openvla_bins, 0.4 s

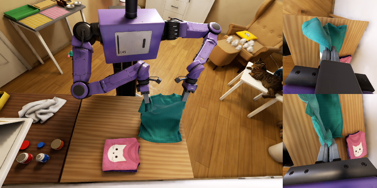R 34 41 790, 16 84 51, 1 52 -86, 7. L 275 32 822, -14 84 52, 0 52 -85, 6. Base. Camera 883, 10 -56 -82

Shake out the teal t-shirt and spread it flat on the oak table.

136 133 83 132 135 132 19 136 134 82 132 133 128 15 128 128 128
